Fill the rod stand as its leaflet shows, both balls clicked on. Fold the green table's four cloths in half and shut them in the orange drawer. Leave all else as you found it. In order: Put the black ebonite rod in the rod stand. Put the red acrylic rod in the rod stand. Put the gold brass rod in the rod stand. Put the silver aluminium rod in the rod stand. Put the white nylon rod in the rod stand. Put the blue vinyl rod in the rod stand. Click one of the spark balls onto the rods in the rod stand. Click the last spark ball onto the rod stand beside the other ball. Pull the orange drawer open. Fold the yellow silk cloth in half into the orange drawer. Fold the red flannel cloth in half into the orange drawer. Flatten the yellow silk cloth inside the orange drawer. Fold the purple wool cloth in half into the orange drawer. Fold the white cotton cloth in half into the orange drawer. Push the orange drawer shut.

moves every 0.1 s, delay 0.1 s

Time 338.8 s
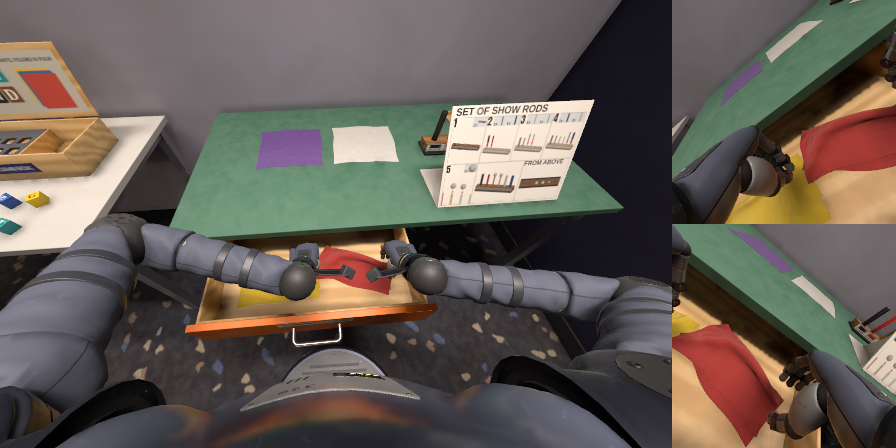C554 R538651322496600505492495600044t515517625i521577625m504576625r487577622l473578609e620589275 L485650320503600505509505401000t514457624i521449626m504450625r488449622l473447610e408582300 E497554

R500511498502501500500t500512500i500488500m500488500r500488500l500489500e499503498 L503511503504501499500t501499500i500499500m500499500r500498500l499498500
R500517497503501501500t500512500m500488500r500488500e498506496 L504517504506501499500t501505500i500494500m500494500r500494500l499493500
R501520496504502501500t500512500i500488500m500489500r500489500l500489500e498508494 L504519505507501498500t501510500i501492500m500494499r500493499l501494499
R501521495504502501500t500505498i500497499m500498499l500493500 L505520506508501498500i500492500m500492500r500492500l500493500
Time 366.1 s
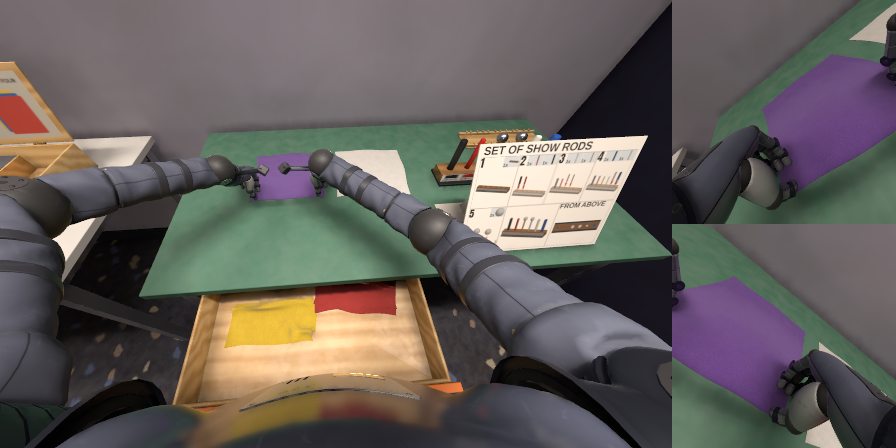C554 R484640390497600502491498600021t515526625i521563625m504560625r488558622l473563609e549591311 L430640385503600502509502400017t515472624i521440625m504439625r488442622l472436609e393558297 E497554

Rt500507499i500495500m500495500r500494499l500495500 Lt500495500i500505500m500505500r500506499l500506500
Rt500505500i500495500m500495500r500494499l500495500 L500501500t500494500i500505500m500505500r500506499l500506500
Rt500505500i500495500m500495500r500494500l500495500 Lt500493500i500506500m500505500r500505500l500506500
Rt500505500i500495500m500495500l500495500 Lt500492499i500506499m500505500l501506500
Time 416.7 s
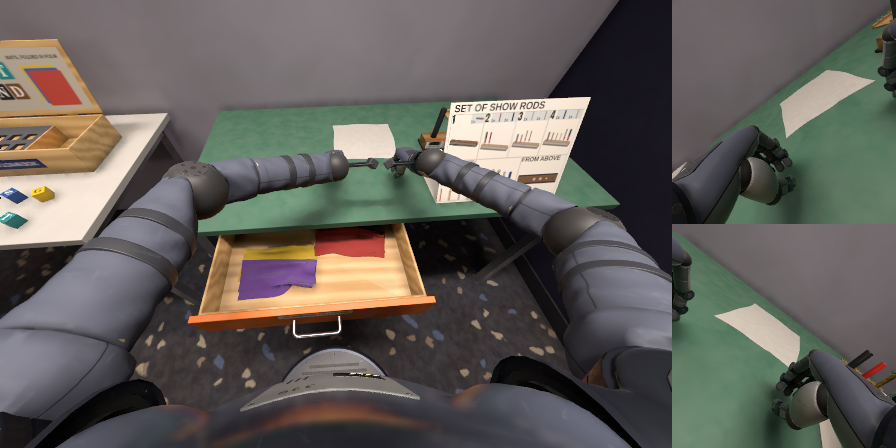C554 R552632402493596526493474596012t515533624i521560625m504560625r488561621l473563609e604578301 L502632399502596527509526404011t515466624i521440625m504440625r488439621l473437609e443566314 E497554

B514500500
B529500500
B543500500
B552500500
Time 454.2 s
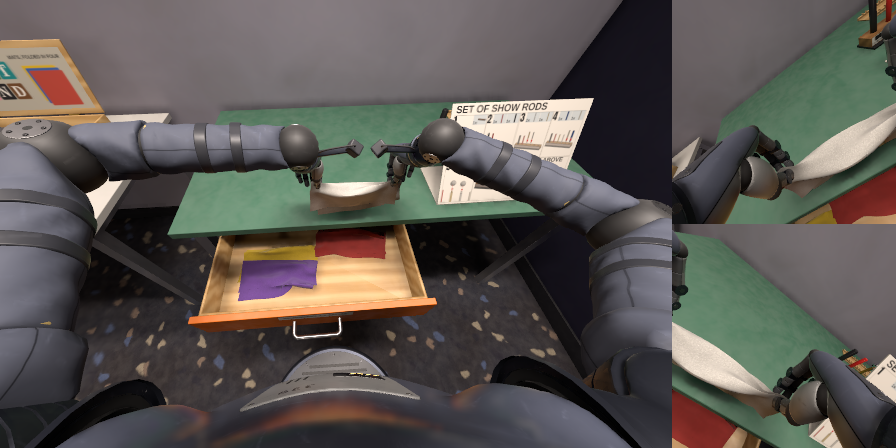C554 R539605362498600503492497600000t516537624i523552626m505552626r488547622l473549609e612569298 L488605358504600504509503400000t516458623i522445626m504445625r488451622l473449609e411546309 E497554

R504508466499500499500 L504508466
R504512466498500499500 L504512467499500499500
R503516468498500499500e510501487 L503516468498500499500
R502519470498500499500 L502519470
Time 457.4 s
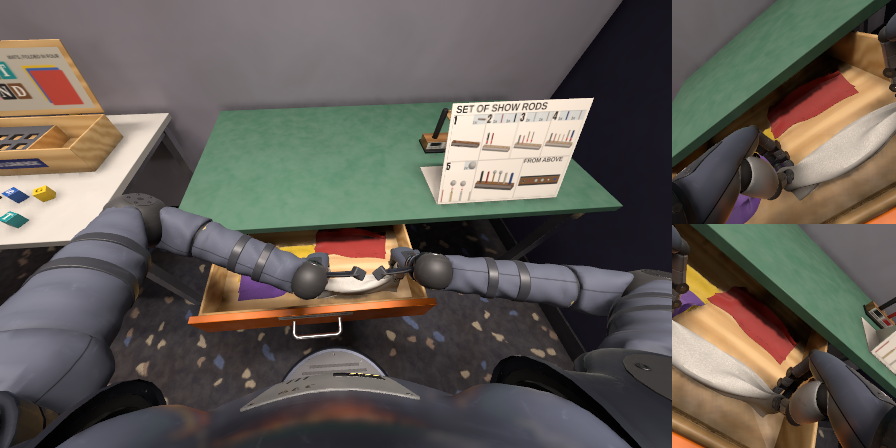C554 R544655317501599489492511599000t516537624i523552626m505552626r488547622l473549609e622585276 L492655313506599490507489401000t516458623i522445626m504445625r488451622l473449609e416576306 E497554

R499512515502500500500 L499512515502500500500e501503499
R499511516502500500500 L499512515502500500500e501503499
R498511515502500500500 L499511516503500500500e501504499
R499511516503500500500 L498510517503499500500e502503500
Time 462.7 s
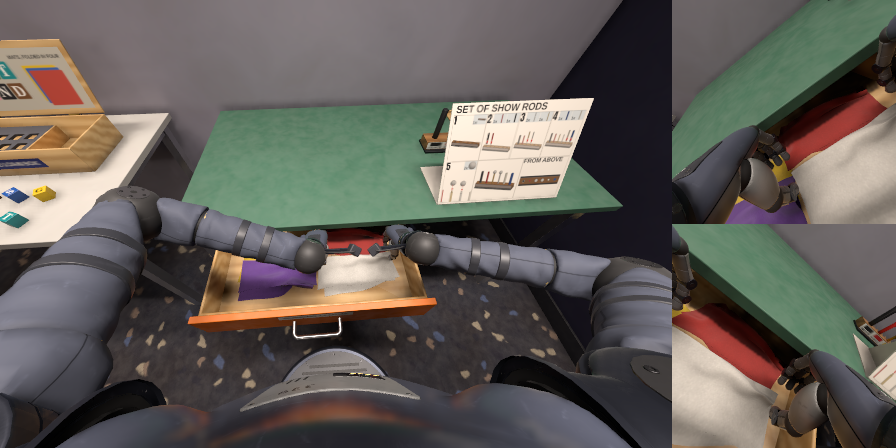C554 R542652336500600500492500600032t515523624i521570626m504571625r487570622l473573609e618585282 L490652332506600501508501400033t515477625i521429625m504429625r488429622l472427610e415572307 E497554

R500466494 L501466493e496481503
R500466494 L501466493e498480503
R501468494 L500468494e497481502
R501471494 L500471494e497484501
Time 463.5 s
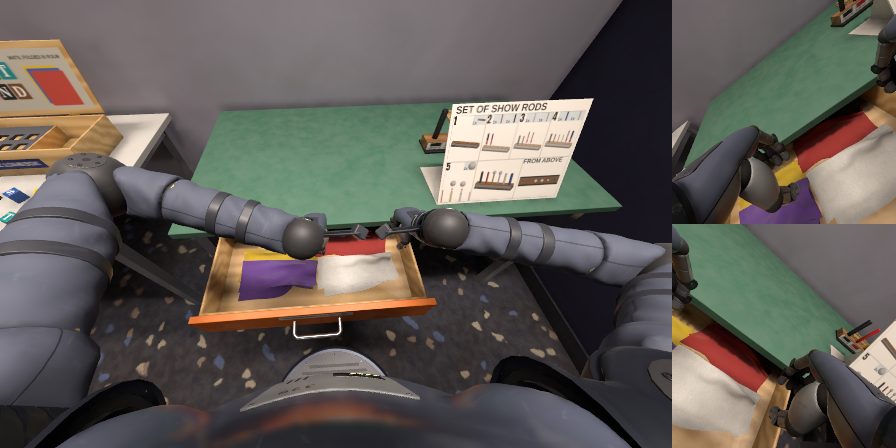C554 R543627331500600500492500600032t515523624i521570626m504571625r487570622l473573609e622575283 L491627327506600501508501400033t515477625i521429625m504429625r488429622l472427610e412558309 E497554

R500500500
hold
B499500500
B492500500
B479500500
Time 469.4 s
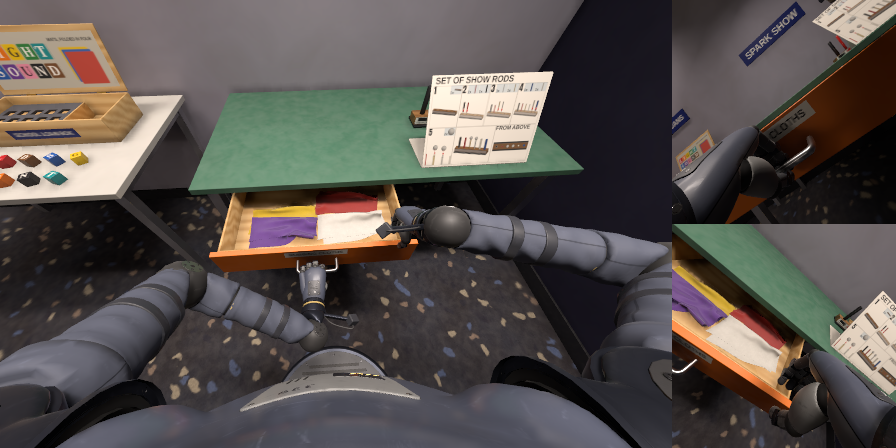C554 R543627331500600500492500600032t515523624i521570626m504571625r487570622l473573609e622575282 L487670326496577564505564424000t515460624i521447626m504449625r487448622l472441609e424606289 E497554

Lt502479491i499510496m501505497r501504498l501502500
hold
L500498500t502481492l501503499
hold
Lr500503499
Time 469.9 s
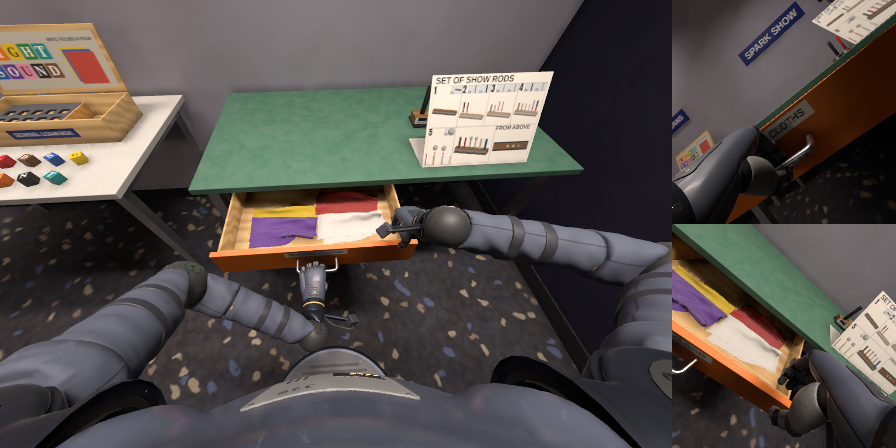C554 R543627331500600500492500600032t515523624i521570626m504571625r487570622l473573609e622575282 L487671326496577564504564424000t515457624i520447625m505451624r487449622l472441609e424606289 E497554

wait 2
L499498504
L499498510e495501498
L499498516e493502496
L498498520
L498498521
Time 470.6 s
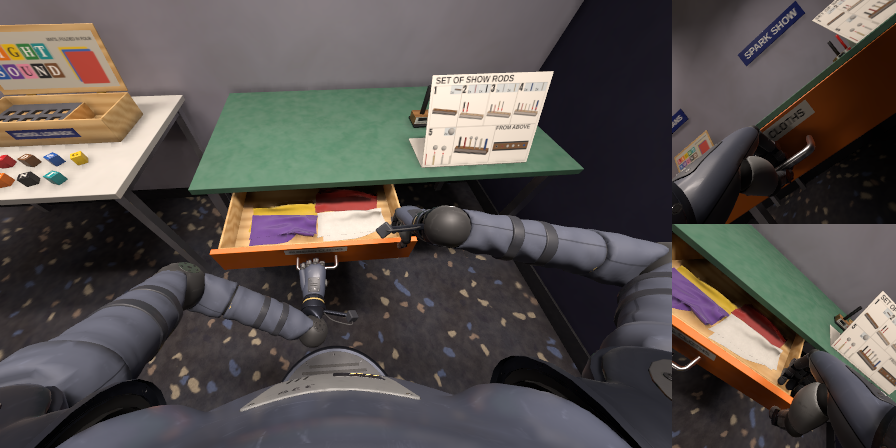C554 R543627331500600500492500600032t515523624i521570626m504571625r487570622l473573609e623575283 L487670329496577564504564424000t515457624i520447625m505451624r487450622l472442609e423607288 E497554

L498498521
L498498521
L498498521
L498498521
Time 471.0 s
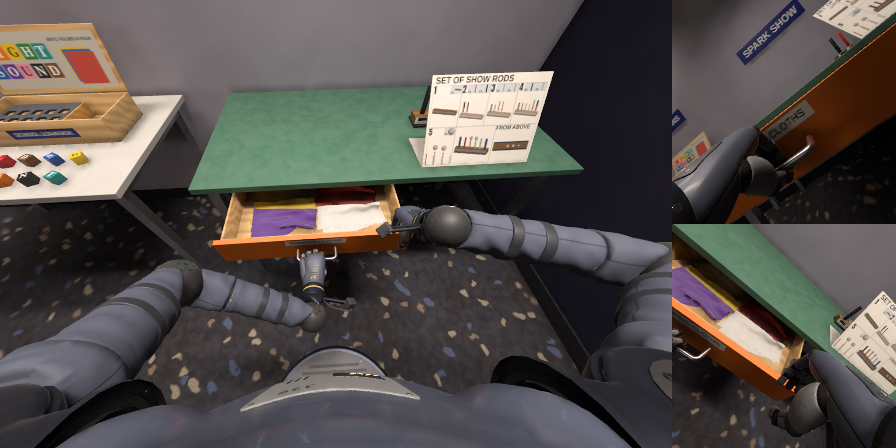C554 R543627331500600500492500600032t515523624i521570626m504571625r487570622l473573609e622575283 L486670338496577564504564424000t515457624i520447625m505451624r487450622l472442609e422605290 E497554

L498498520e503493507
L498498521
L498498521
L498498521
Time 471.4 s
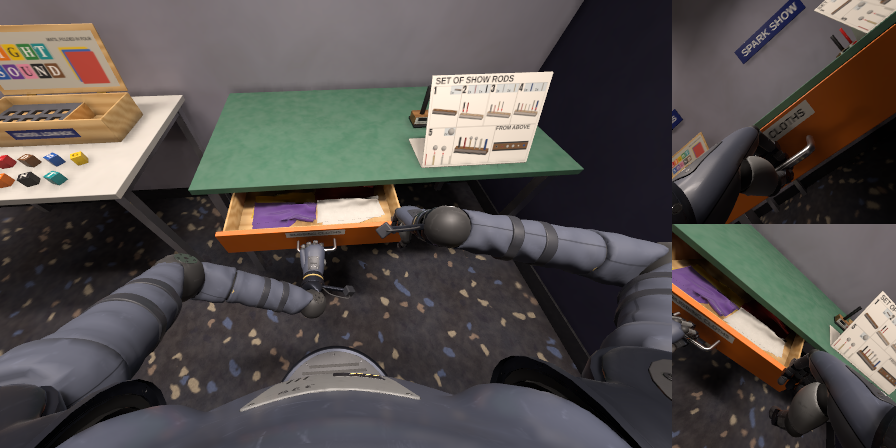C554 R543627331500600500492500600032t515523624i521570626m504571625r487570622l473573609e622575282 L486671346496577564504564424000t515457624i520447625m505451624r487450622l472442609e423603292 E497554

L498498520
L498498520
L498498520e505495507
L498498521
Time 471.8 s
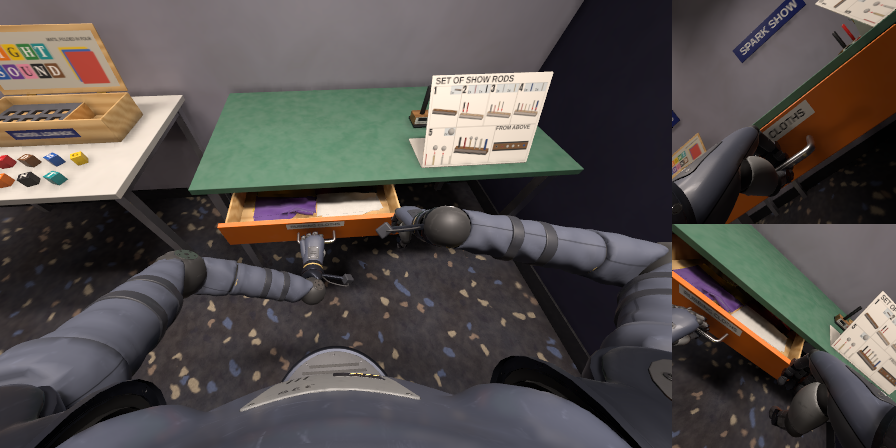C554 R543627331500600500492500600032t515523624i521570626m504571625r487570622l473573609e622575282 L485671354496576564504564424000t515457624i520447625m505451624r487450622l472442609e424602293 E497554

L498498520
L498498520
L498499520
L498499520
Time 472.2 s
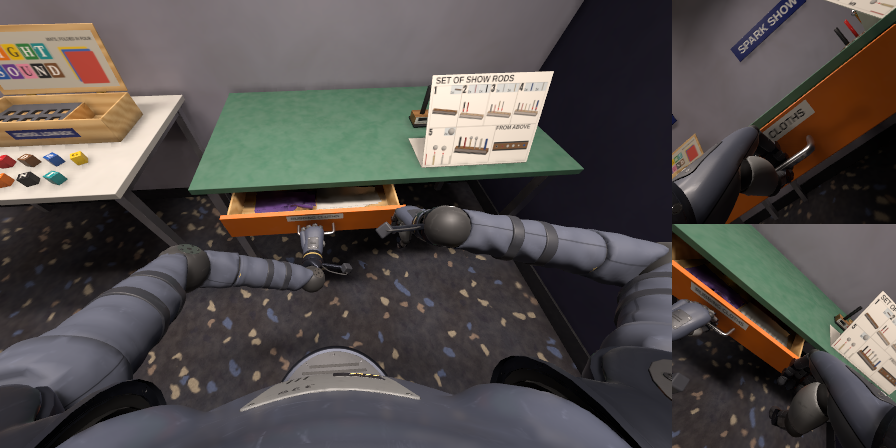C554 R543627331500600500492500600032t515523624i521570626m504571625r487570622l473573609e622575282 L484670363496576564504564424000t515457624i520447625m505452624r487450622l472442609e426600295 E497554

L499499520e507495505
L498498520e508495506
L498498520l501502500
L499499520
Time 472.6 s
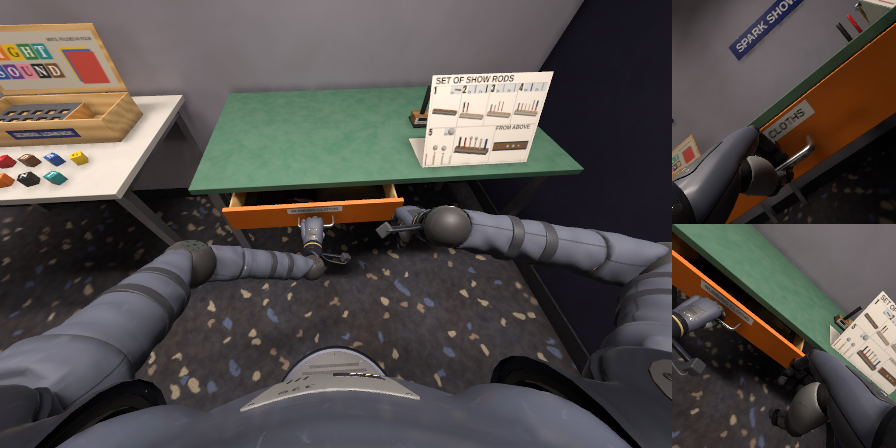C554 R543627331500600500492500600032t515523624i521570626m504571625r487570622l473573609e623575283 L484670372496576564505564424000t515457624i520447625m505452624r487450622l472442609e429599297 E497554

L499499519
L498499519l501503499
L498499519
L498499520
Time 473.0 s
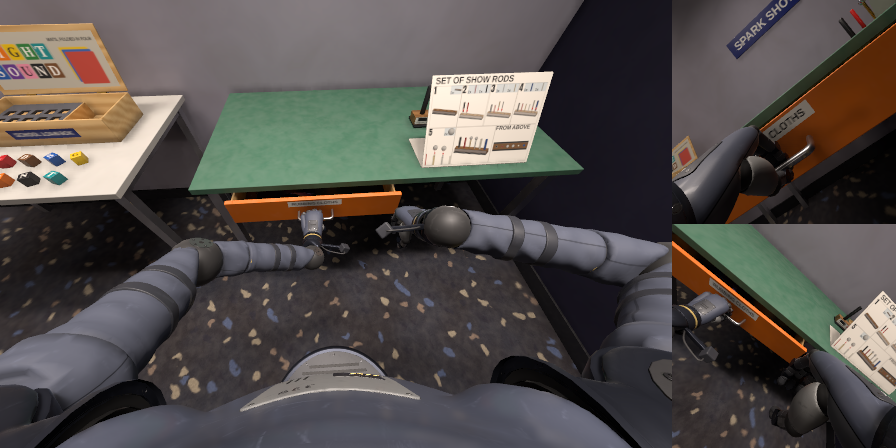C554 R543627331500600500492500600032t515523624i521570626m504571625r487570622l473573609e623575283 L483670380496576564505564424000t515457624i520447625m505452624r487450622l473442609e433599298 E497554

L498499520
L499499518
L499499516e512497504
L499499513t501481492e511497503
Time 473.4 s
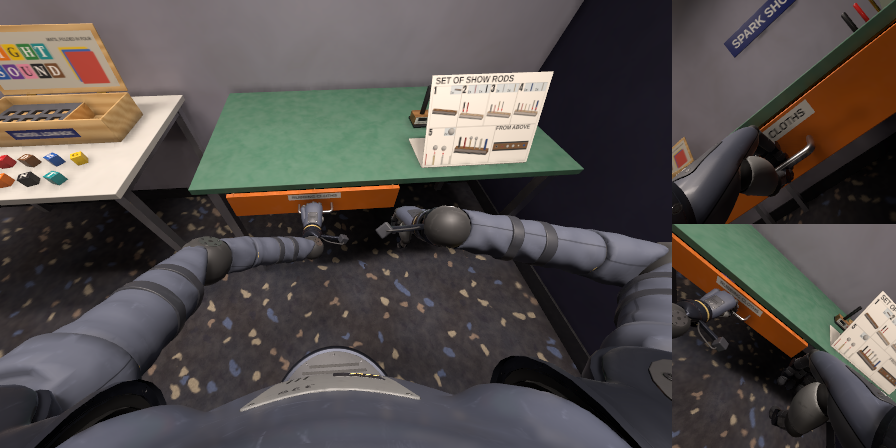C554 R543627331500600500492500600032t515523624i521570626m504571625r487570622l473573609e622575283 L482670388496576564504565424000t515457624i520448625m505452624r487450621l473442609e437599299 E497554

L499499510
L499499505
L500499502
hold
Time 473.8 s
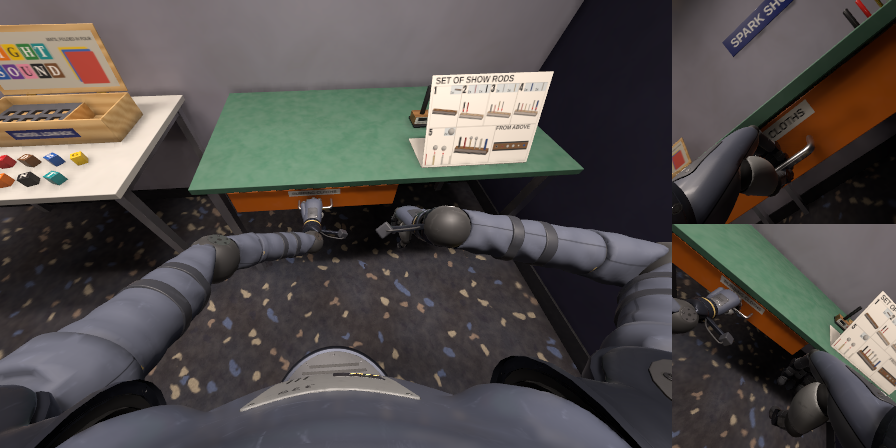C554 R543627331500600500492500600032t515523624i521570626m504571625r487570622l473573609e622575282 L482670392496576564504565424000t515457624i520448625m505452624r487450621l473442609e441598300 E497554

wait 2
L500499501
L500499502
L500499502
L500499502
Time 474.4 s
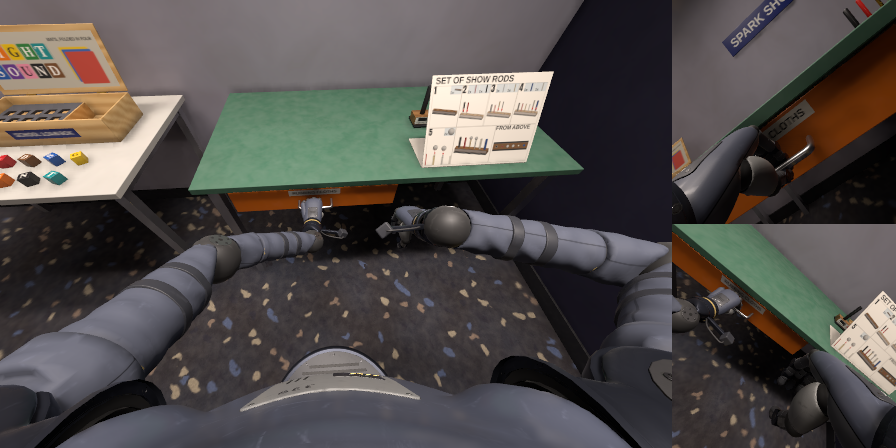C554 R543627331500600500492500600032t515523624i521570626m504571625r487570622l473573609e623575283 L482670393496576564504565424000t515457624i520448625m505452624r487450621l473442609e441598300 E497554

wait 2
Lt501486495i500506497m500502499r500501500l501502499
Lt500495498i500502499m500501499l500501500
Lt500501500i500499500m500499500r500499500l500499500
Lt500502500i500498500m500498500r500498500l500498500
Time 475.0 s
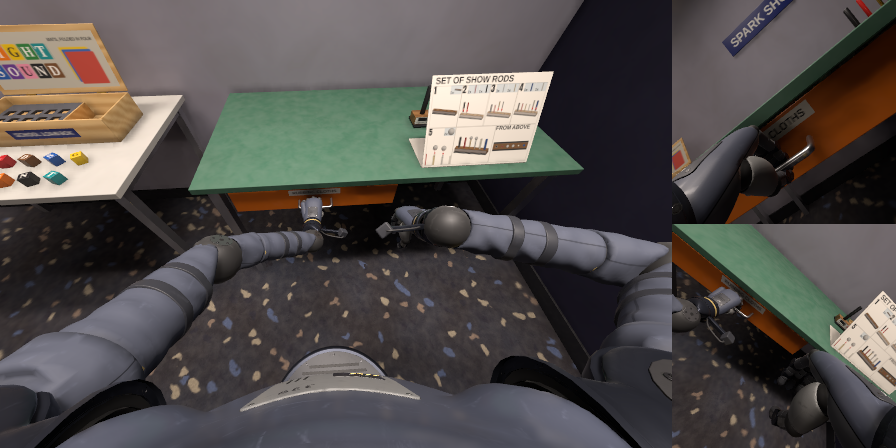C554 R543627331500600500492500600032t515523624i521570626m504571625r487570622l473573609e622575283 L482670394496576565505565424000t515459624i520447624m505452624r487450622l472442609e442598300 E497554

Lt500502499i500496500m500496500r500496500l500497500
Lt500503499i500495500m500495500r500495500l500495500
Lt500512500i500488501m500486501r500484501l500491500
Lt500515500i500488501m500485501r500488500l500491500
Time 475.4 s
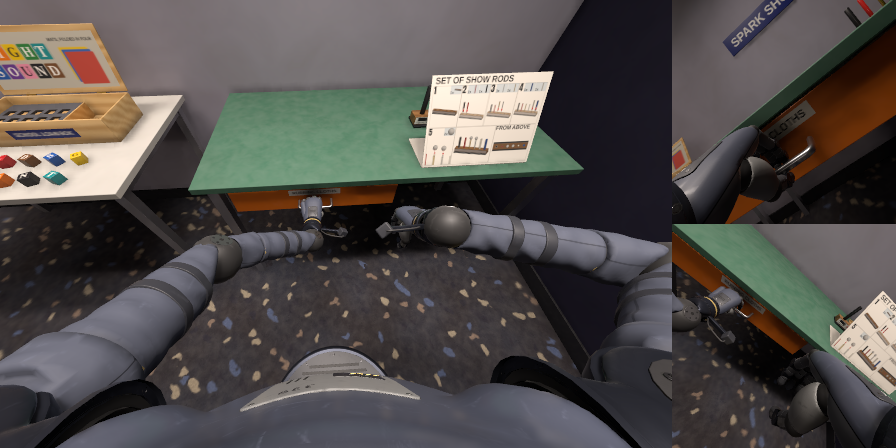C554 R543627331500600500492500600032t515523624i521570626m504571625r487570622l473573609e622575283 L482670394496576565505565424003t515463624i520443624m505446624r487445622l473437609e442598300 E497554

Lt500510500
Lt500504500m499494501r500495499l500497500
hold
hold
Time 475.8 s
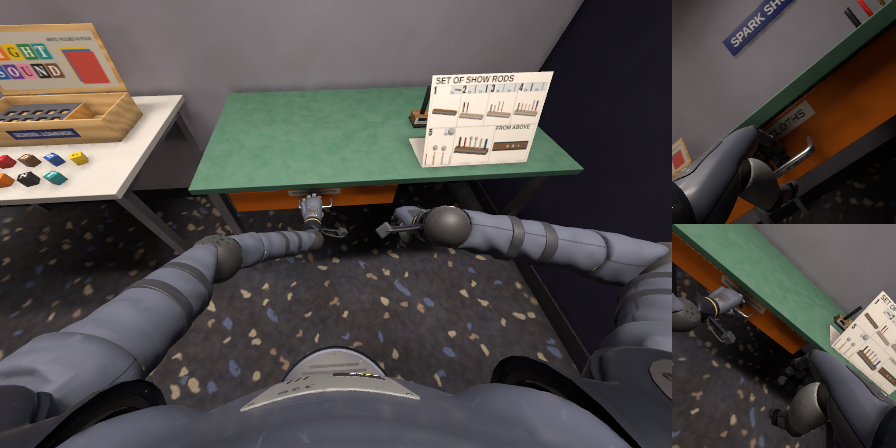C554 R543627331500600500492500600032t515523624i521570626m504571625r487570622l473573609e622575283 L482670394496576564505565424028t515475624i520432625m504432625r487433621l473430609e442598300 E497554

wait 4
L499501500
hold
hold
hold
L501491492
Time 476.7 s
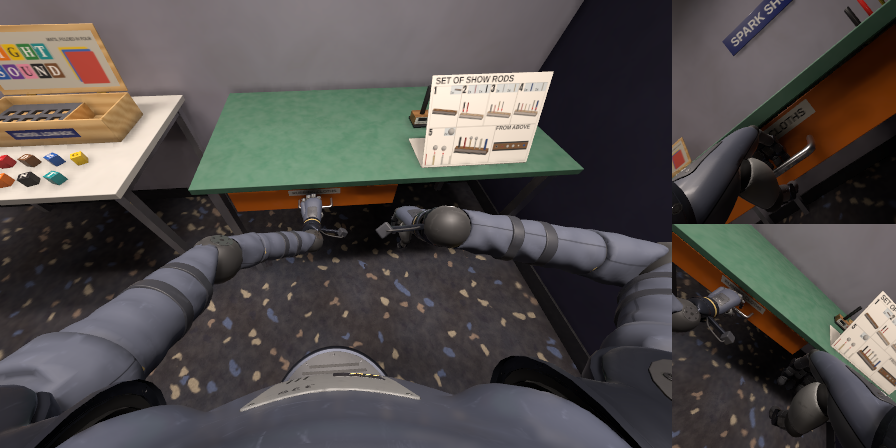C554 R543627331500600500492500600032t515523624i521570626m504571625r487570622l473573609e622575283 L482670394496576564505565424028t515475624i521432625m504432625r487431621l473429609e442598300 E497554

L501481485
L500476482
L500478483
L500486489
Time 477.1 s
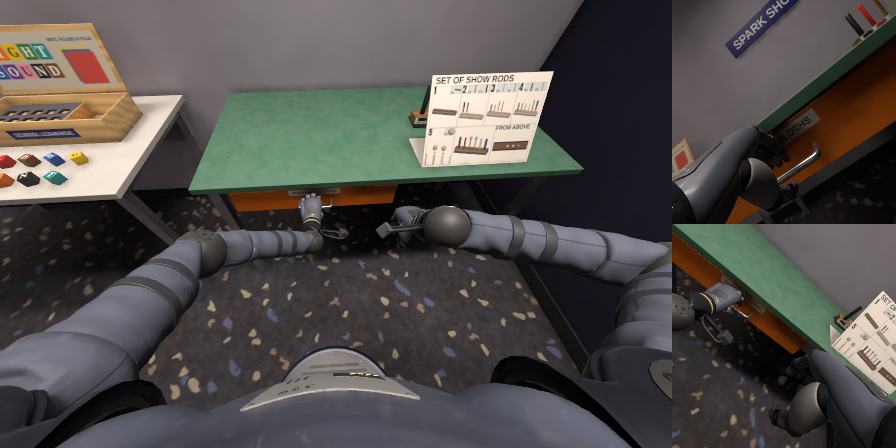C554 R543627331500600500492500600032t515523624i521570626m504571625r487570622l473573609e623575283 L482664388496576564505564424028t515475624i520432625m504432625r487431621l473429609e433595301 E497554

hold
hold
hold
R502501500501500500500t500496500i500505500m500504500r500505499l500504500 L496497491499500500500t500504500i501496500m500496500r500496500l500495500e491494502
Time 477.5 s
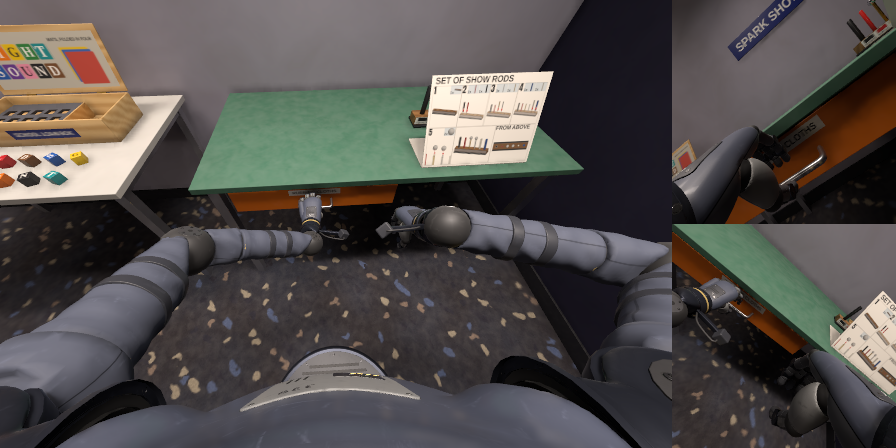C554 R543627331500600500492500600032t515523624i521570626m504571625r487570622l473573609e622575283 L482661386496576564505564424028t515475624i520432625m504432625r487431621l473429609e429593301 E497554

R505502500503500500500t500487500i500513500m500512500r500511500l500512500 L490493481t500513500i501487500m500487500r500488501l500488500
R508504499504500500500t500482500i500518500m500516500r500518500l500517499 L484490472498500500500t500520500i500480500m500482500r500480500l500483500
R509505499504500501500m500514500 L481489466497500500500m500484500r500486500
R510505500505500501500 L480488464497500500500r500491500e465489492
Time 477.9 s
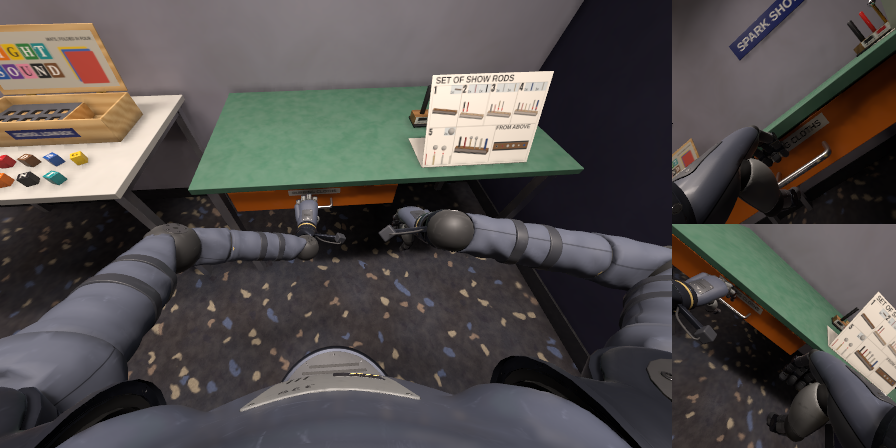C554 R545628331500600504492497600055t515512624i521583626m504582625r487582622l473586609e624575280 L479658378496578563505563423052t515487624i521419626m504419626r487419622l472417610e421591301 E497554

R510505500505500500500t500497500 L480488464497500500500e468488492
R510505500505500500500 L481488464497500500500l500498500e469489490
R510505500505500500500 L481488464497500500500e470490488
R510505499505500501500 L480488464497500500500l500498499e471490487
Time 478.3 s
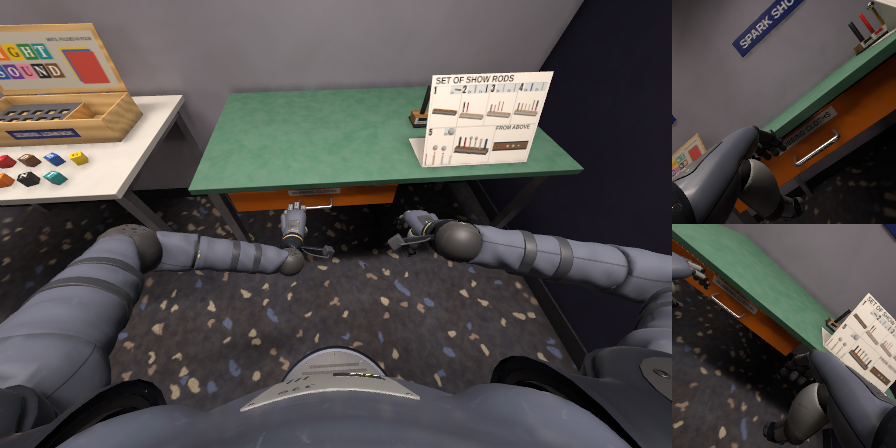C554 R549630332500599510492490599070t515504624i521589626m504589625r487589622l473591608e627574275 L470654362496580559505559420070t515496624i521411625m504411625r487410622l472410609e407586297 E497554

R510505499505500501500 L480488464497500500500e472490486
R511505500505500500500 L480488464497500500500e473491484
R511505500505500500500 L480488464497500500500e474491483
R509505500504500501500 L481489466497500500500l499497499e476491483
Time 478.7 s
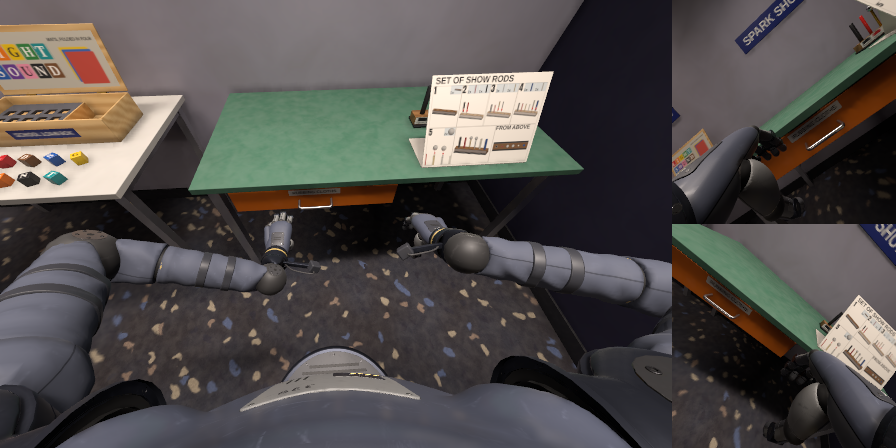C554 R553632332499598518492482598070t515504624i521589626m504589625r487589622l473591608e630572270 L462648347497583556505556417070t515496624i521411625m504411625r487410622l473412609e395582291 E497554

R508504500504500501500 L483490470498500500500e479492484
R507503500503500500500 L487493475498500500500e484493487
R506503500502500500500 L491495482
R503502500502500500500 L495497491499500500500
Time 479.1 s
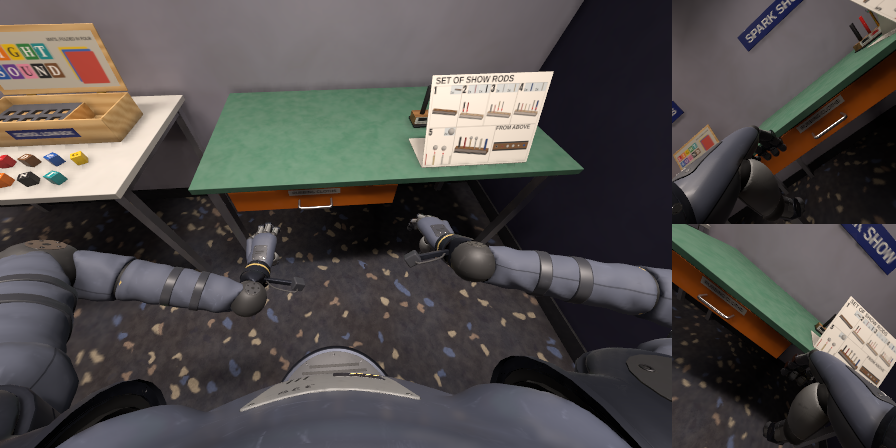C554 R557634332498597523492477597070t515504624i521589626m504589625r487589622l473591608e632571266 L455644334497585553505553415070t515496624i521411625m504411625r487410622l473411609e387579284 E497554

L498499497
hold
hold
hold
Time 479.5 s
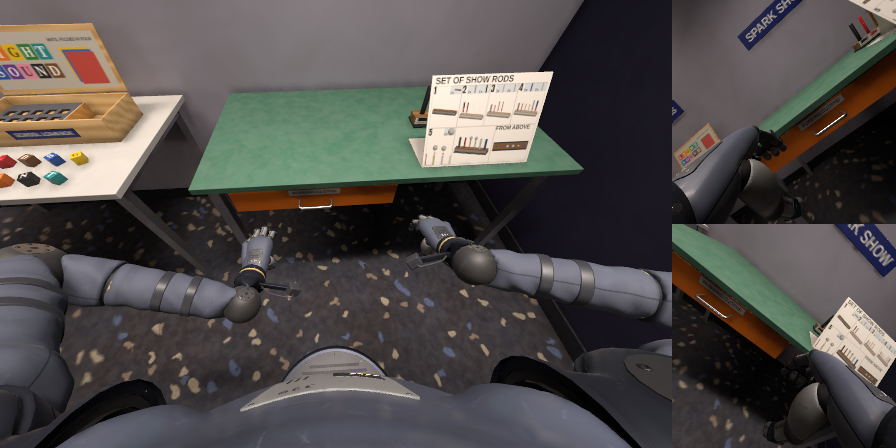C554 R558634332498597525492475596070t515504624i521589626m504589625r487589622l473591608e632571265 L454643331497585552505552415070t515496624i521411625m504411625r487410622l473411609e385578282 E497554

hold
hold
hold
hold
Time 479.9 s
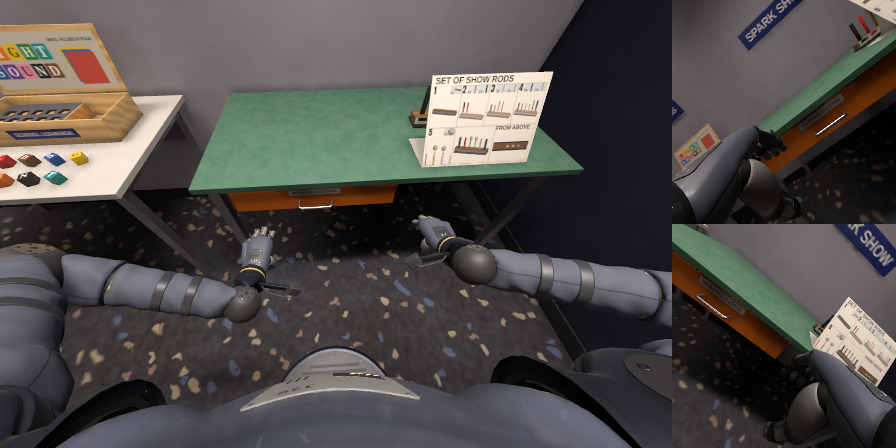C554 R558634332498597525492475596070t515504624i521589626m504589625r487589622l473591608e632571265 L454643331497585552505552415070t515496624i521411625m504411625r487410622l473411609e385578282 E497554

hold
hold
hold
hold
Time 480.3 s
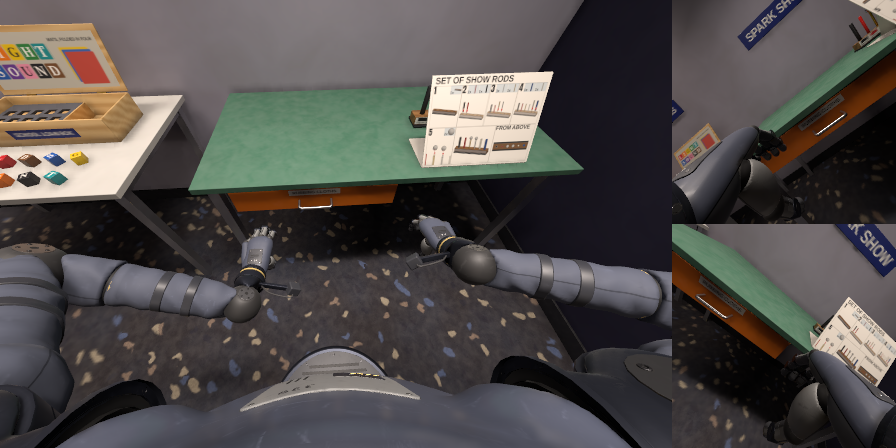C554 R558634332498597525492475596070t515504624i521589626m504589625r487589622l473591608e632571265 L454643331497585552505552415070t515496624i521411625m504411625r487410622l473411609e385578282 E497554

done
